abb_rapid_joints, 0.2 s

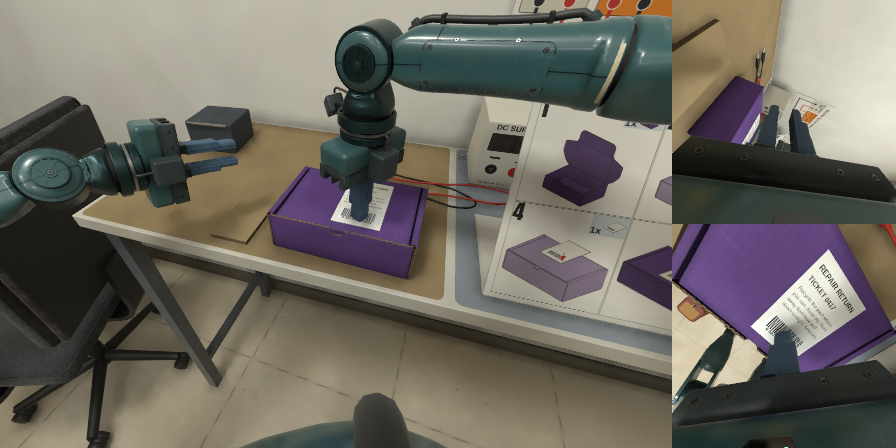R joints 109 9 -100 81 110 -86 21, 469 17 81, 1 1 -100, 74 -67 0, 0. L joints 61 80 -65 117 122 -11 58, 520 231 137, 72 -67 -17, 20 -3 98, 16. Torso joints 280. Base. Head 7 41. Camera 113 10 366, 75 9 -66, 12 -99 0
T_ROB_R: MoveAbsJ [109.0,9.1,-100.3,80.7,109.5,-85.8,21.4], vmax, fine, tool0;
T_ROB_R: g_MoveTo 0.0;
T_ROB_L: MoveAbsJ [61.2,80.2,-64.8,117.3,122.1,-11.4,58.3], vmax, fine, tool0;
T_ROB_L: g_MoveTo 16.2;
Set_torso [279.8];
Set_base [0.0,0.0,0.0];
Set_head [6.8,41.3];

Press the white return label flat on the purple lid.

T_ROB_R: MoveAbsJ [109.3,8.8,-99.8,80.0,110.2,-86.8,21.1], vmax, fine, tool0;
T_ROB_R: g_MoveTo 0.9;
T_ROB_L: MoveAbsJ [61.3,80.3,-64.9,117.4,121.9,-11.3,58.5], vmax, fine, tool0;
